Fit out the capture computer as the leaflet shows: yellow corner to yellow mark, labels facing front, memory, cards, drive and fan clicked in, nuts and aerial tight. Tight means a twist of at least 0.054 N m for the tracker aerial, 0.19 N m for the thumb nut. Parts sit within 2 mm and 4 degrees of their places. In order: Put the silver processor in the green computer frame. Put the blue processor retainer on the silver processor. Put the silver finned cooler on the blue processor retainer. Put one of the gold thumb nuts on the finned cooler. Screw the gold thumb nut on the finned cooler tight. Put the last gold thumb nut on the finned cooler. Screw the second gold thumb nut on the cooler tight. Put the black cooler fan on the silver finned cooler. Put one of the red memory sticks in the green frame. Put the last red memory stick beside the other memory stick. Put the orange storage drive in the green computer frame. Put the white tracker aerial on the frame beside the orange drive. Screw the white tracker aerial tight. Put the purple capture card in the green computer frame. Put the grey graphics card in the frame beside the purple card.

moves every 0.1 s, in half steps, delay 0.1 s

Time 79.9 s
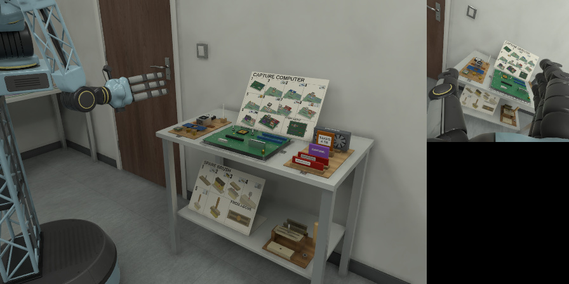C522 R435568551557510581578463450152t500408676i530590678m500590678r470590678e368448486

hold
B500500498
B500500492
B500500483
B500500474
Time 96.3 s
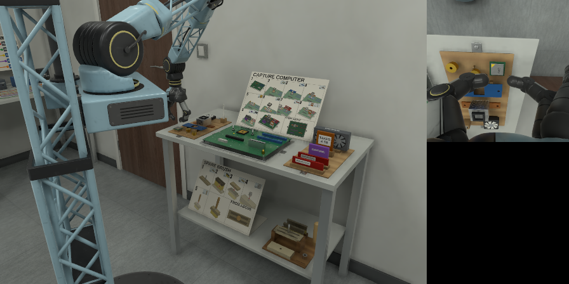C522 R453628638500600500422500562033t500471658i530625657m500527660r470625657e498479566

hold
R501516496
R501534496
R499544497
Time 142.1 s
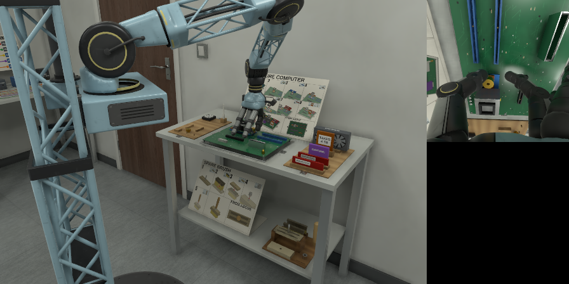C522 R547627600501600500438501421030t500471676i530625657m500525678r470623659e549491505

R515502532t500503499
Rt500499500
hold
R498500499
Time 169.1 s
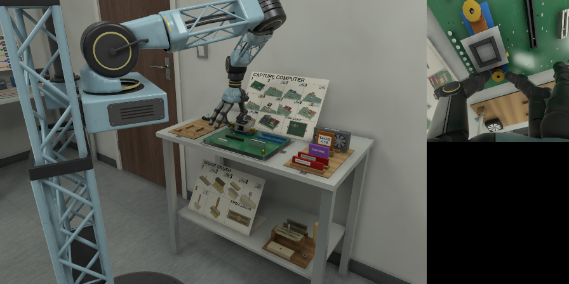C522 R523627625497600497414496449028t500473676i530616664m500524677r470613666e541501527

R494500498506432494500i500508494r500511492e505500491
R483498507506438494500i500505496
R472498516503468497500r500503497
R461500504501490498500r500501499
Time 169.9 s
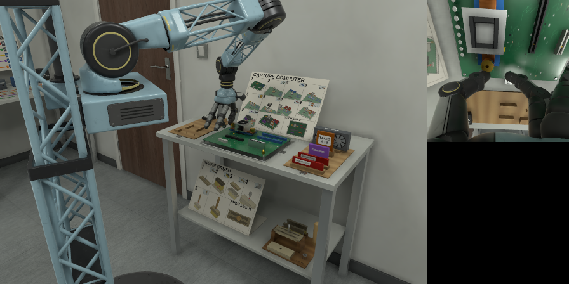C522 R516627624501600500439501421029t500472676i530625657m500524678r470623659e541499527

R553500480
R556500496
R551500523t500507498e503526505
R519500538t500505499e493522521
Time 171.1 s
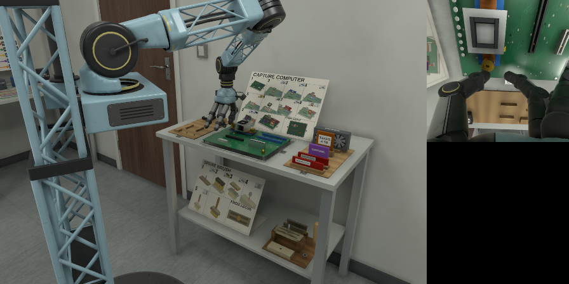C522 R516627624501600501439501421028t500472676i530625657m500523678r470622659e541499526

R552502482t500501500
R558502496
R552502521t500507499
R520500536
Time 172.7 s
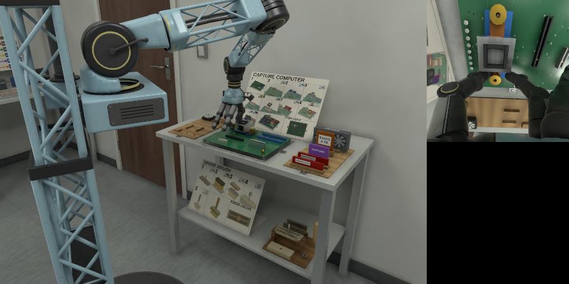C522 R527627624500600500438500421030t500472676i530625657m500525678r470622659e543501524

R485500531t500501500e488510523
R465498535m500495499e483510532
R463500536m500491498e483510532
R453500501m500489497e493488508
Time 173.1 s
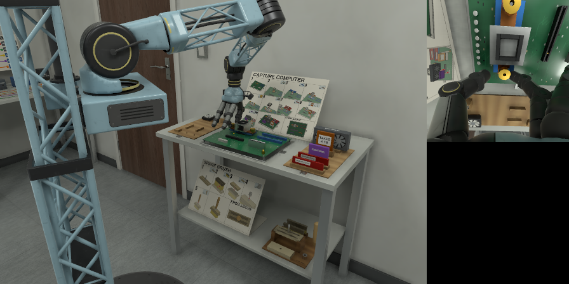C522 R522627631500600500438500421034t500473676i530625657m500530679r470622659e540503530

R448500453e506474483
R475498443m500499500
R513498466m500502501
R539500484
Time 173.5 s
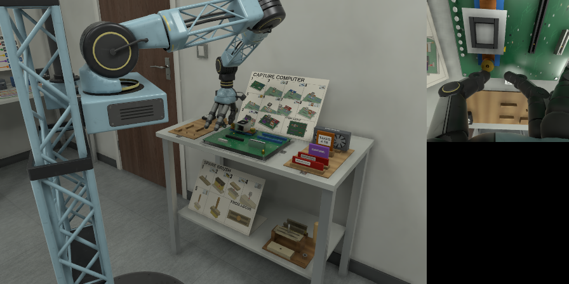C522 R516627624501600501439501421028t500472676i530625657m500523678r470622659e541499527

R552500482
R560500497
R554502522t500507498e503526505
R519500538t500505499
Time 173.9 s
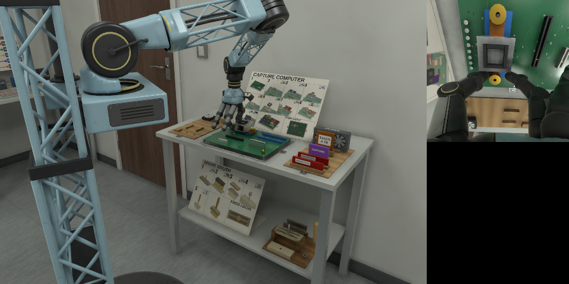C522 R527627624501600500438500421030t500471676i530625657m500525678r470622659e543501524

R485502531t500502500
R465498535m500495499
R460502537m500491498
R451502501m500489498e492492510
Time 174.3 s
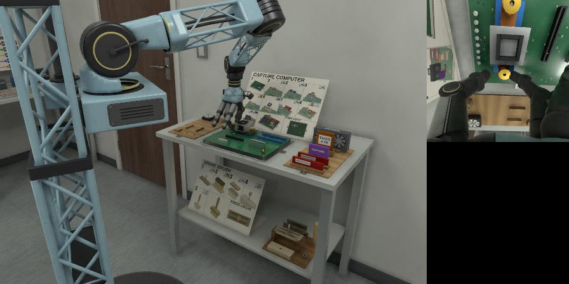C522 R522627631500600500438500421033t500473676i530625657m500530679r470622659e540502530

R448500453m500492498e506476483
R477496444m500499500e515478467
R515496467m500502500
R539502484
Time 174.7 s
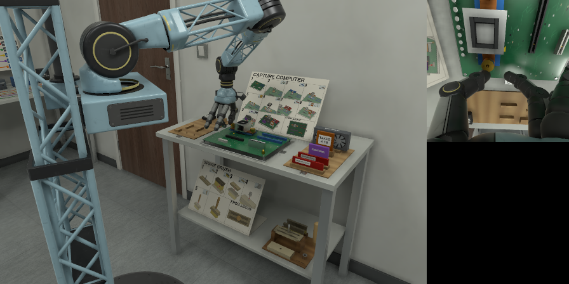C522 R516627624501600501439501421028t500472676i530625657m500523678r470622659e541499526

R551502481
R558502496
R554502520t500507498
R520500536e492522523
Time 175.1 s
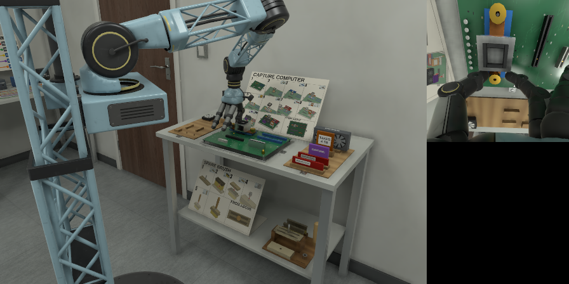C522 R527627624500600500438500421030t500472676i530625657m500525678r470622659e542501524

R487500532t500501499
R465498535
R464500539m500491499
R468502515m500489498
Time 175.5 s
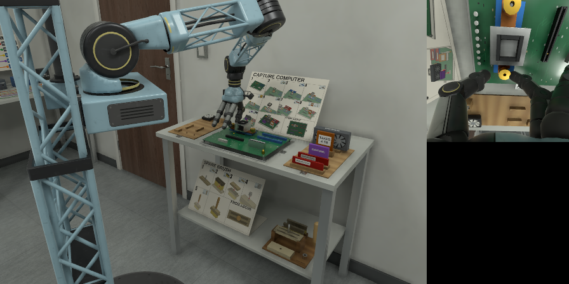C522 R522627631500600500438500421034t500473676i530625657m500530679r470622659e540503530

R477500480m500491498
R489498471m500498499
R494498485m500501500
hold
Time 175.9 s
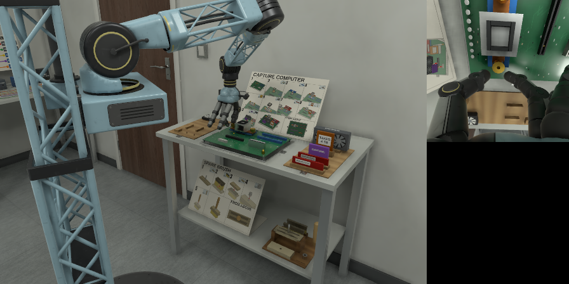C522 R519627628501600500438501422027t500473676i530625657m500523677r470622659e540500529

Rm500502501
hold
R492500491e504502493
R476500477e506496489
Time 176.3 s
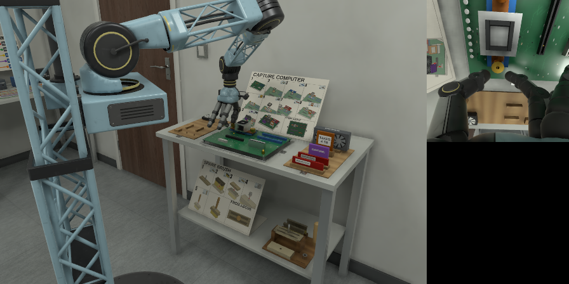C522 R519627628501600500438500422029t500473676i530625657m500525678r470622659e540500529

R480498470
R506498477
R532500485
R546500482t500502500
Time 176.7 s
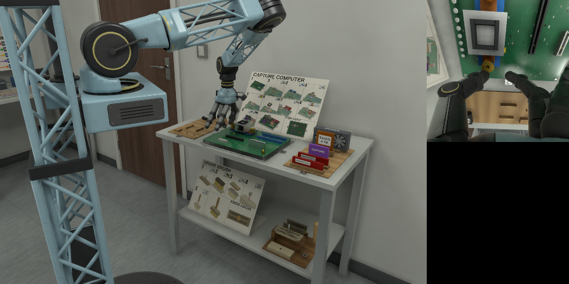C522 R517627624501600501439501421032t500470676i530625657m500525678r470622659e541499526

R555500487
R556500510t500507499
R535500533t500508499e496526518
R501500536t500503500
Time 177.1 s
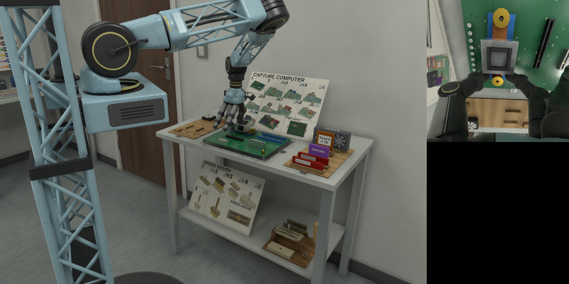C522 R527627625500600500438500421030t500473676i530625657m500526679r470622659e542501525

R473502531t500501500
R463500540t500499500m500494499
R456502523m500490498
R446500473m500489497e499480496
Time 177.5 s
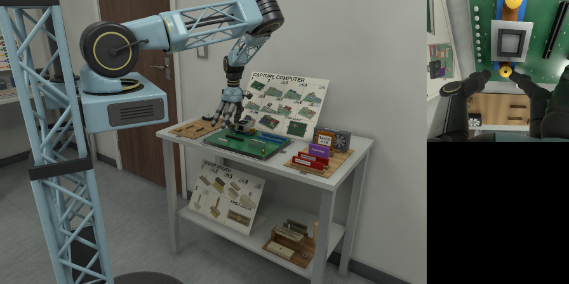C522 R521627631500600499438500421031t500474676i530625657m500528679r470622659e539502531

R458498444500500500500m500495499e511474472
R496498456m500501500e515486469
R530500478e513496475
R544502481e515504473
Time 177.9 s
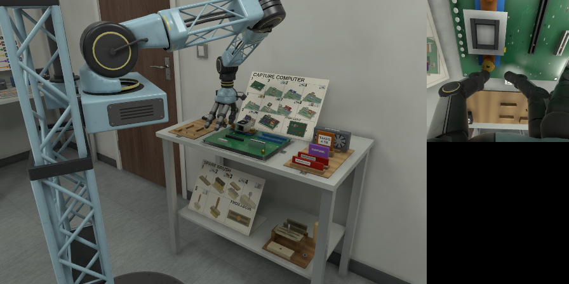C522 R517627625500600500439500421029t500472676i530625657m500524678r470622659e541499526

R556500485
R560502509
R538502532500502500500t500507498
R501502536t500503499
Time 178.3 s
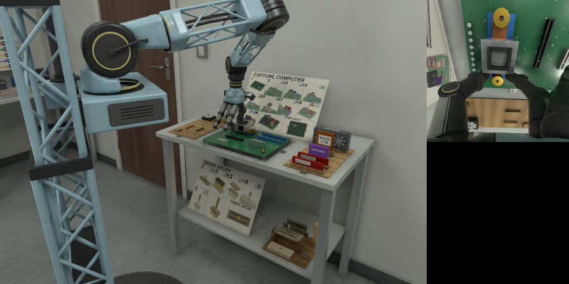C522 R528627625500600499438500421031t500472676i530625657m500527678r470622659e542501525

R473500531t500501500
R463500540m500493499e482512536
R456502523m500490498
R446500473m500489498
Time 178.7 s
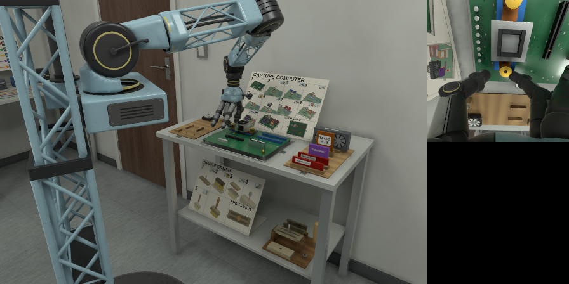C522 R521627631500600499438500422031t500473676i530625657m500527678r470622659e539503531

R458498444m500495499
R496496456m500501500
R530500480e515504473
R546502482
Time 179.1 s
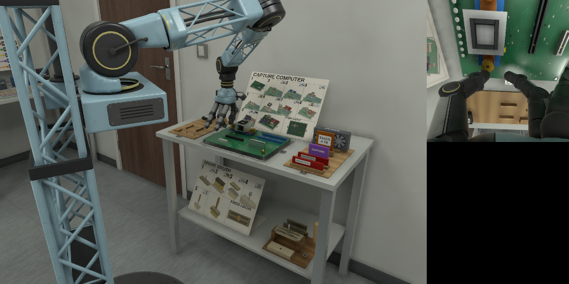C522 R517627625501600500439501421029t500471677i530625657m500524678r470622659e541498527

R556502485t500502499
R558500509
R535500533t500507498
R501500536t500502499
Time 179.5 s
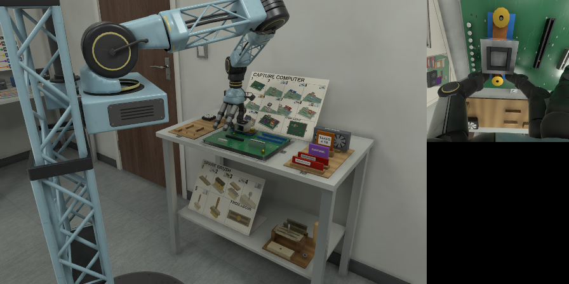C522 R527627625500600500438500421031t500472676i530625657m500527678r470622659e542501525

R473500531m500498500e487510527
R463500540m500493499e482512536
R456502523m500490498e488506523
R448500474m500489498
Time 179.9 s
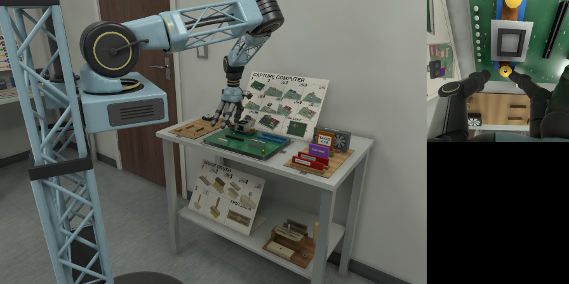C522 R521627631500600499438500421031t500473675i530625657m500527678r470622659e539503531

R458498444m500496499
R496498454m500501500
R528502478
R546502482t500501500
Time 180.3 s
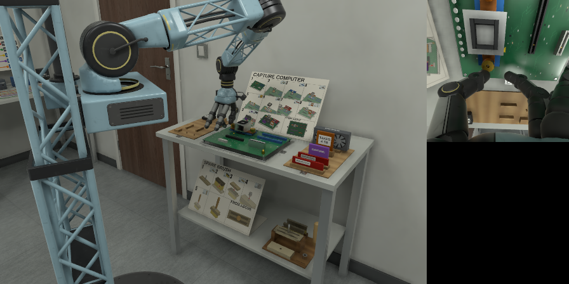C522 R517627625501600501439501421029t500472675i530625657m500524678r470622659e541498526

R558502485
R561504508t500505500e505520497
R536502531t500506499e497526514
R501500536e491516522
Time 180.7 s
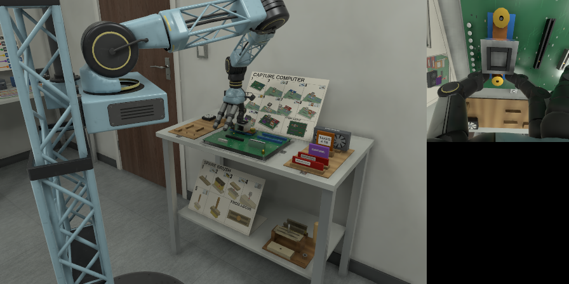C522 R527627625500600500438500421030t500472676i530625657m500526678r470622659e542501525

R473498531t500501500m500499500e486510529
R463500540m500494499
R456502523t500499500m500491499
R445500475m500489498
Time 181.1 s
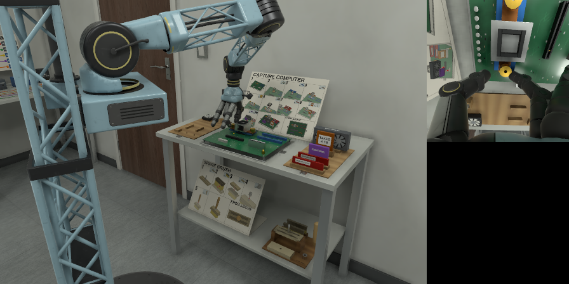C522 R521627631500600499438500422031t500473676i530625657m500528679r470622659e539503531

R458498444m500495499
R496496454m500499500
R530500478m500502500e516502472
R546502482t500501500e518512472
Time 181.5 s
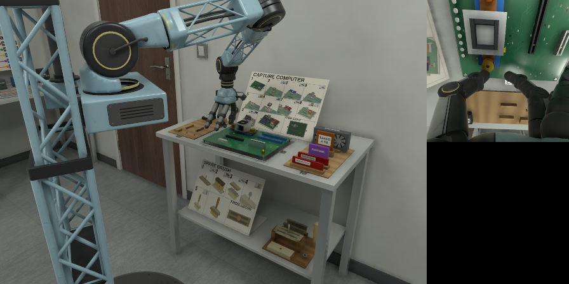C522 R517627624501600501439501421029t500471676i530625657m500523678r470622659e541498526

R555502487t500502500
R558502509t500506499
R535502533t500507498
R501500536t500503499
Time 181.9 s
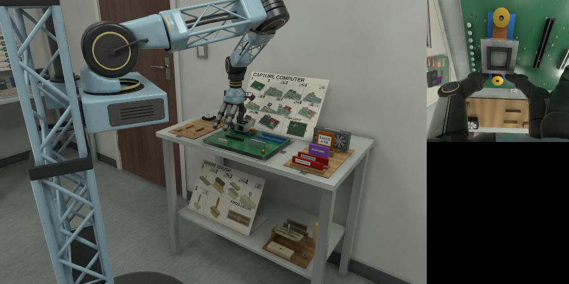C522 R527627625500600500438500421031t500472676i530625657m500527678r470622659e542501525

R473500531t500501500
R463500540m500493499
R456502523m500490498e485502525
R447500476m500489498e503488491
